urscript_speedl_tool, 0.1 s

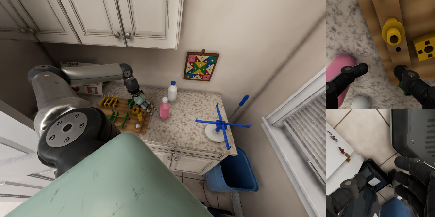R 239 1105 -303, -1 100 -1, -71 0 70, 40, tips 0 -30 145, 23 28 146, 0 28 146, -23 28 146. L -151 591 541, 12 98 12, -85 4 52, 35, tips 0 28 145, 23 -102 130, 0 -25 146, -23 -101 131. Base. Head 45 48. Camera 1663, 0 74 67, 100 0 0

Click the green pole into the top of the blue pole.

speedl(in_tool([0.000, 0.000, 0.000, 0.00, 0.00, 0.00]), a=5) # right
rq_move(174) # right
set_thumb([0.000, 0.000, 0.000]) # right
set_index([0.000, 0.000, 0.000]) # right
set_middle([0.000, 0.000, 0.000]) # right
set_ring([0.000, 0.000, 0.000]) # right
speedl(in_tool([-0.176, 0.138, 0.014, -0.02, 0.00, -0.31]), a=5) # left
rq_move(184) # left
set_thumb([0.000, 0.000, 0.000]) # left
set_index([0.000, 0.000, 0.000]) # left
set_middle([0.000, 0.000, 0.000]) # left
set_ring([0.000, 0.000, 0.000]) # left
set_base([0.000, 0.000, 0.00])
set_head([0.00, 0.00])
